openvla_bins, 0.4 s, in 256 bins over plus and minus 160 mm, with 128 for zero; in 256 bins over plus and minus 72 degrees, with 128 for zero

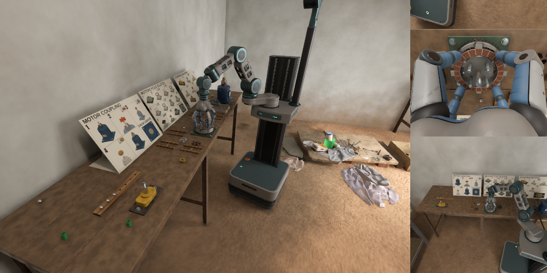R -6 -95 1301, 1 88 48, -90 22 -38, 100, tips 0 -59 157, 59 0 157, 0 60 158, -60 0 158. Base. Camera 617, -1 -87 -49

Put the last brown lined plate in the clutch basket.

128 133 131 128 128 129 135 128 128 128 128 128 128 128 128 128 128 128 128 128 128 128
